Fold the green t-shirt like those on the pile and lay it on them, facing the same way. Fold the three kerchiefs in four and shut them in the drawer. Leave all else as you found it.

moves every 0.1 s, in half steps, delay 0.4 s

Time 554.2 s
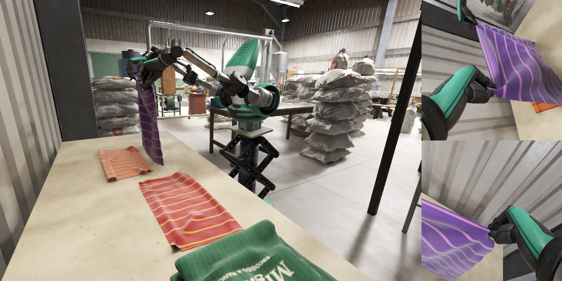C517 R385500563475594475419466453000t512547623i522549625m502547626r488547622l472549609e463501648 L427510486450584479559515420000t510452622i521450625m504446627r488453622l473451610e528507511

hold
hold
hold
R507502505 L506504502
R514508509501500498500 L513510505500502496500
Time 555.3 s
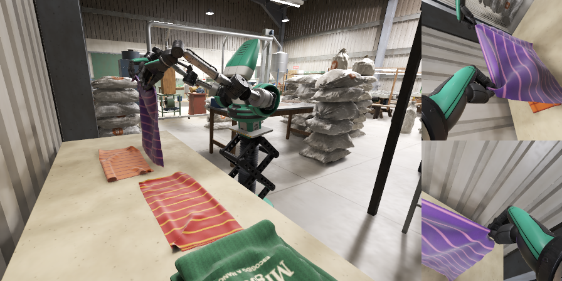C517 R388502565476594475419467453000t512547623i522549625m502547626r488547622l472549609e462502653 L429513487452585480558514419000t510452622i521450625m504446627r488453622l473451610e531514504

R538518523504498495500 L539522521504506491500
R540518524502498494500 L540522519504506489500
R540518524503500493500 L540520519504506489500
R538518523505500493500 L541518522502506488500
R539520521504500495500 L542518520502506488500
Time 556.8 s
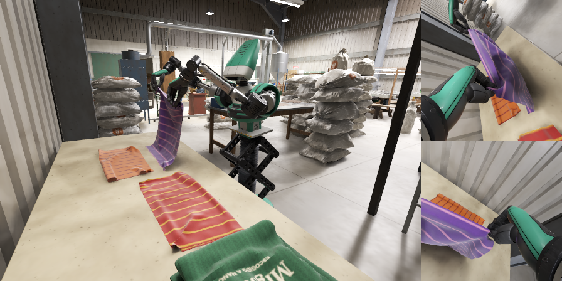C517 R417521580488598483416481450000t512547623i522549625m502547626r488547622l472549609e465509679 L458533503473596491548505413000t510452622i521450625m504446627r488453622l473451610e550533488

R525540514502500494500 L525542514504504491500
R522542515 L525542512504502491500
R522540515504500495500 L524542511505502491500
R525540514 L524542511505504491500
R525540514502500494500 L525540514504504491500
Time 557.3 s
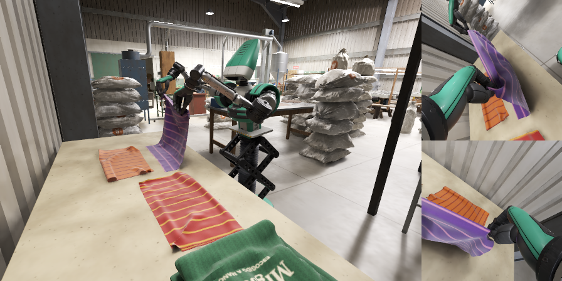C517 R425531584493599485416486448000t512547623i522549625m502547626r488547622l472549609e467513685 L465544507480598496546505411000t510452622i521450625m504446627r488453622l473451610e556538486

R525540514502500494500 L527540514504502491500
R524538516504498495500e510506519 L527540514503502493500
R525538514 L527538513502502494500
R527536514501500496500 L527538513502500494500
R527538514 L527540514502500494500
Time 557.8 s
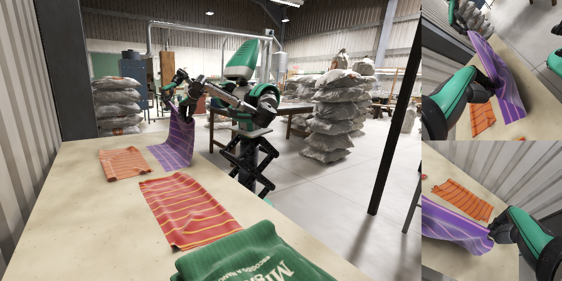C517 R431543588496599487415490448000t512547623i522549625m502547626r488547622l472549609e469517690 L472555510488599500544505411000t510452622i521450625m504446627r488453622l473451610e562543484

R524538516501500496500 L527540514
R525538514504500495500 L525538514501500496500
R525538514 L527538513504500495500
R525538514501500496500 L527538513
R527536514501500496500 L527538514501502496500
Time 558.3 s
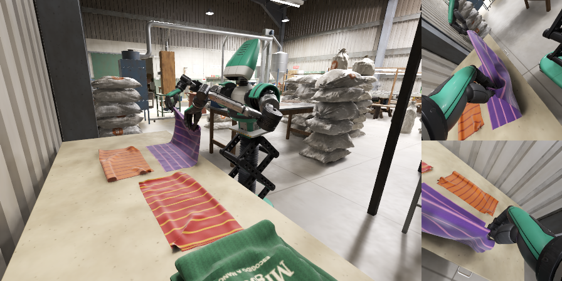C517 R438553591499599489415494448000t512547623i522549625m502547626r488547622l472549609e471520695 L479566514493600502544505410000t510452622i521450625m504446627r488453622l473451610e569547484

R525534514501500496500 L525536514501500496500
R521530512501498496500 L522532510501500496500
R515524510503498497500 L518526509
R510518508 L514520508501500498500
R507510505 L507510503501500498500
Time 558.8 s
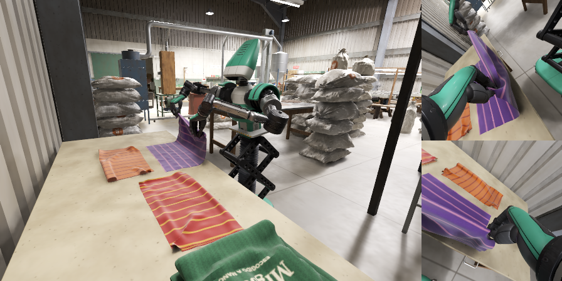C517 R446563595502600491415497448000t512547622i522549625m502547626r488547622l472549609e474524698 L486576518496600504544505410000t510452622i521450625m504446627r488453622l473451610e577549483

hold
hold
hold
hold
hold
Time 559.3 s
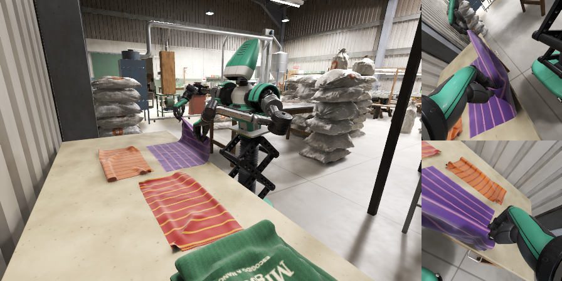C517 R449569597504600493415500447000t512547622i522549625m502547626r488547622l472549609e475525700 L490581520497600504545505411000t510452622i521450625m504446627r488453622l473451610e579550483

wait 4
R493500497 L493500495
R484502492501500498500 L486502492501500498500
R475506486 L478502490
R470508484503500499500 L473504487501500496500e471500502
R466510483503500497500 L470504484
R466512483503500497500e482490474 L470506484501500496500
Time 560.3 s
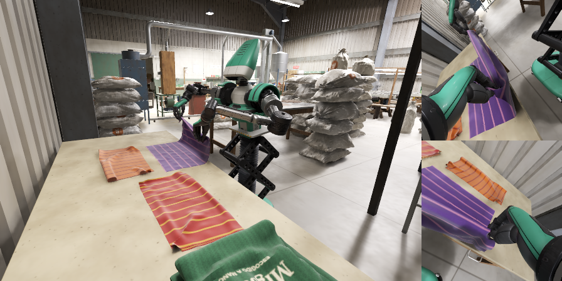C517 R448569597504600493415500447000t512547622i522549625m502547626r488547622l472549609e474525699 L489581519497600505545505411000t510452622i521450625m504446627r488453622l473451610e579550483

R468516483503500499500 L473508486
R467518485503500499500 L475510486501500498500
R469522486 L479514488501498498500
R471526487501500498500 L480518490501498496500
R473530487501500498500 L482520491
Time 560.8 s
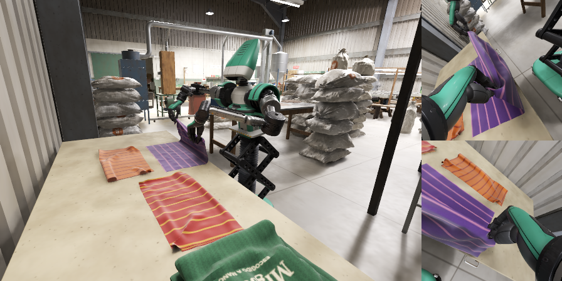C517 R440572593507600495415504447000t512547622i522549625m502547626r488547622l472549609e470524693 L482582516501600506545505411000t510452622i521450625m504446627r488453622l473451610e571551484

R473534487501500498500 L482520491501498498500
R473534487501500498500 L484520492501498498500
R473534486501500498500 L484522492501498498500
R473532487503500499500 L483522489501498498500
R473530487503500499500 L481522488501498498500
